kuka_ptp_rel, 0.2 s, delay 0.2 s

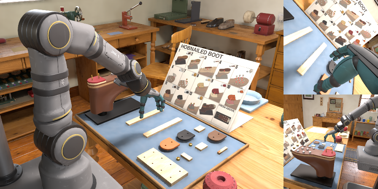R joints -8 -6 6 134 -26 17 37, 430 77 131, 0 0 -100, 100 0 0, 74, tips 13 -4 104, 18 83 105, 3 83 106. Torso joints 501. Base. Camera -140 -553 609, 58 69 -43, 76 -64 -1

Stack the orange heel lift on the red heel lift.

PTP_REL {A1 13.08, A2 5.27, A3 9.30, A4 -0.31, A5 2.24, A6 -5.08, A7 -5.95}
